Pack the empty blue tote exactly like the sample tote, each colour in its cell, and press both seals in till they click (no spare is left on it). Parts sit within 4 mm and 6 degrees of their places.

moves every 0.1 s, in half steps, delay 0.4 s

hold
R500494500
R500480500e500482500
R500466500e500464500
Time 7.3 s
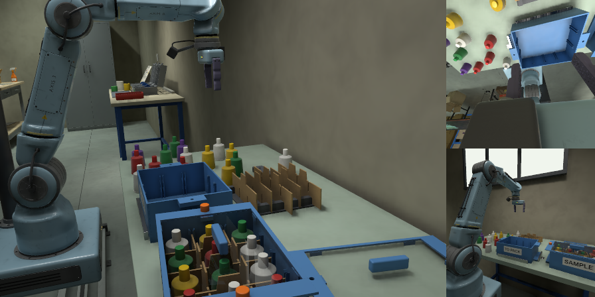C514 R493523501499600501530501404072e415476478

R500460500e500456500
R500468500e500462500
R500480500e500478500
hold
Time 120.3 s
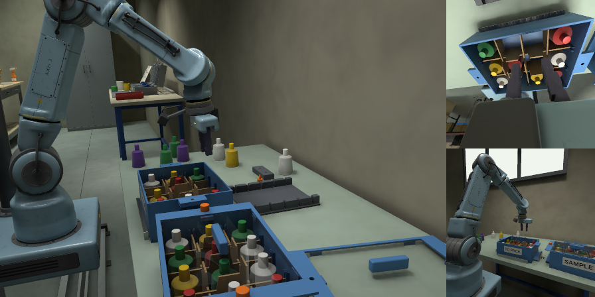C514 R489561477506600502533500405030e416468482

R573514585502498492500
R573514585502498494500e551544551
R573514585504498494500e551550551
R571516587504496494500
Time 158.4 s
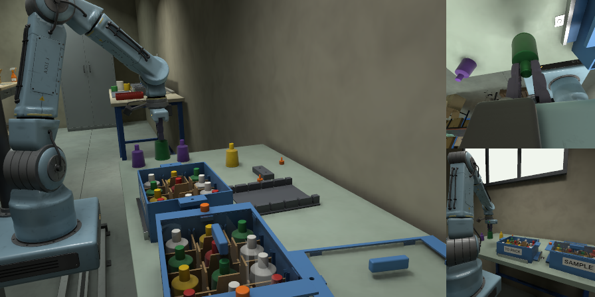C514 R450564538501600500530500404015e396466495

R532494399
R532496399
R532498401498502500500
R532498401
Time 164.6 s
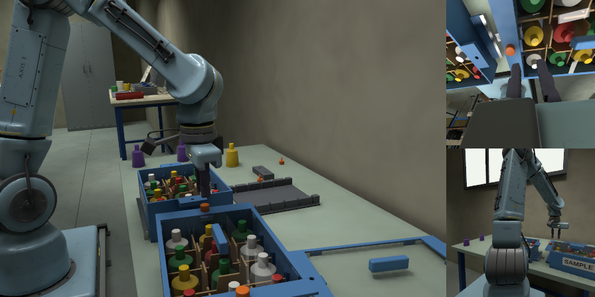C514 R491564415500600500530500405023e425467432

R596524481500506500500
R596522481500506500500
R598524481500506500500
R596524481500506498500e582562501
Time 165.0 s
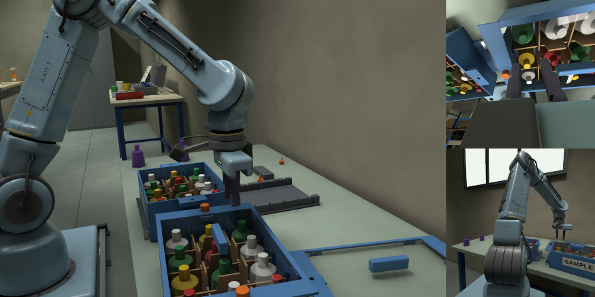C514 R506568412500600500527500404029e440473438

R596524481500506498500
R598524483498506498500
R598524481500506498500
R596522481500506500500
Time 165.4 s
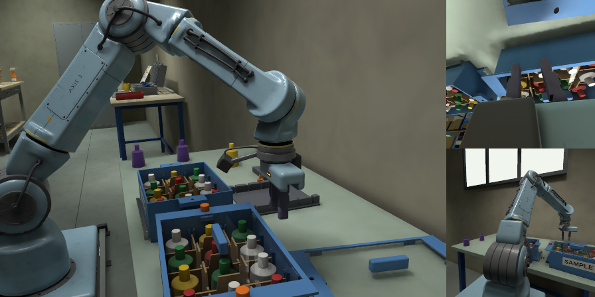C514 R525572408499600500523500403029e460484439

R596524481500506500500
R590522483500506498500
R584520485
R568516487500504498500
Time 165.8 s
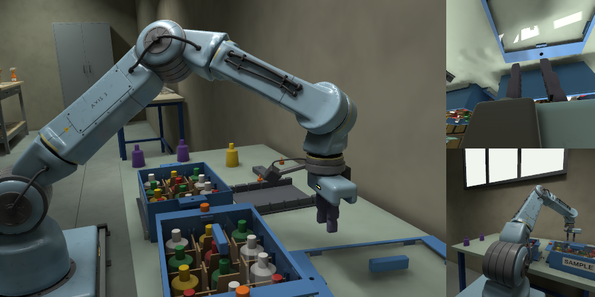C514 R548578404500600500519500402029e476499437

R550512491
R530504496
R512502498500502500500
hold
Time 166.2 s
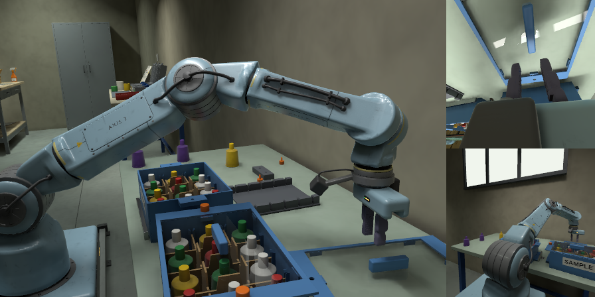C514 R567583400500600500515500401029e490517428

hold
hold
hold
hold
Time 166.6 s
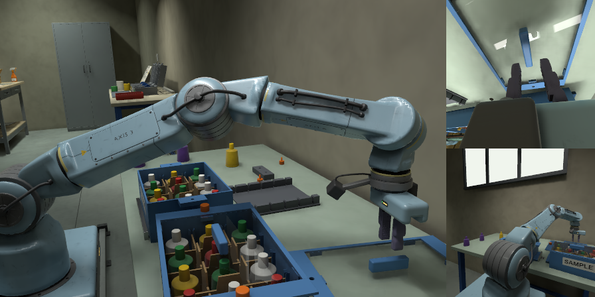C514 R572584399500600500514500401029e495526422

R500500502
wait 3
R500516500
R500536500
R500550500
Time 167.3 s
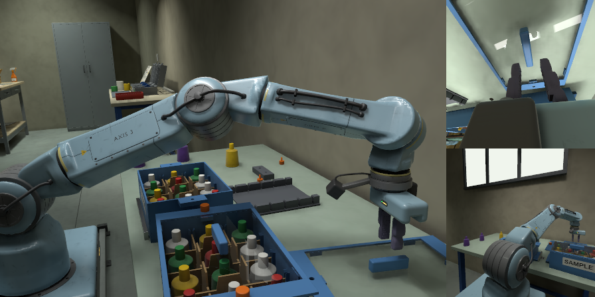C514 R572584400500600500514500401029e495526422

R500550498
R502538494
R502520490
R500510492
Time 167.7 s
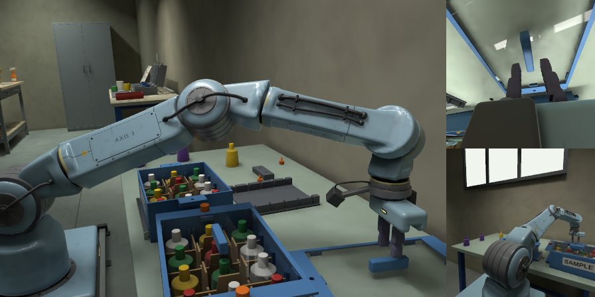C514 R572589400500600500514500401029e495527423

hold
hold
R500500500498500500472
hold
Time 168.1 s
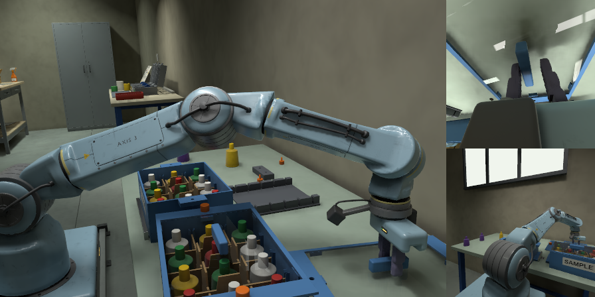C514 R573596398500600500513500401029e496530423

hold
hold
hold
hold
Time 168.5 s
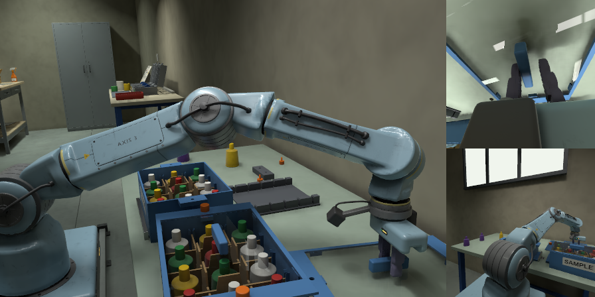C514 R573597398500600500514500401022e496530423

hold
hold
R500478502
R498452502e494482506
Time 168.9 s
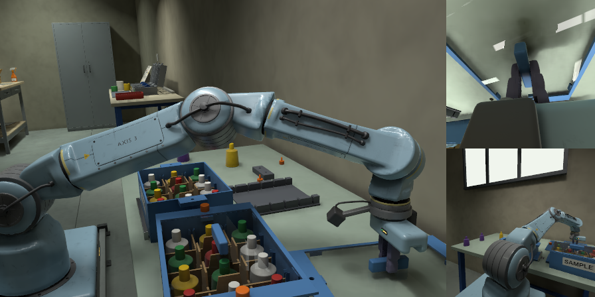C514 R573597398500600500514500401014e496530423

R492424506500502498500e488464508
R486406510500506500500e480454508
R472400518500512500500
R460406530500516500500
R447420543500522500500
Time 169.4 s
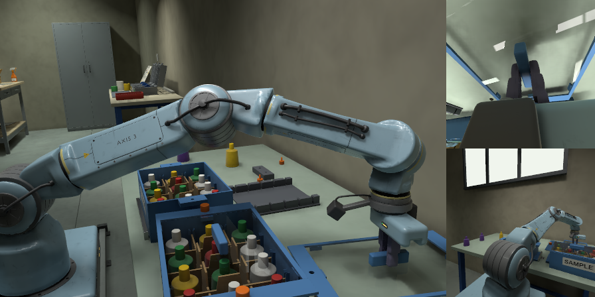C514 R572592398500600500514500401013e496529423

R435434549500526500500
R427450555500530500500
R421462559500532502500e431436571
R419476563500532502500
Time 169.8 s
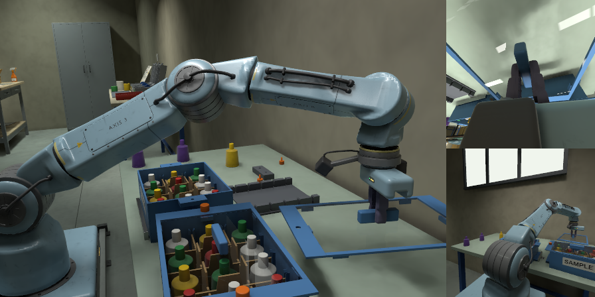C514 R567572402500600500505500400013e489516428

R415486565500534502500
R413494565500536500500
R415500563500534500500
R417504563500534502500e427472555
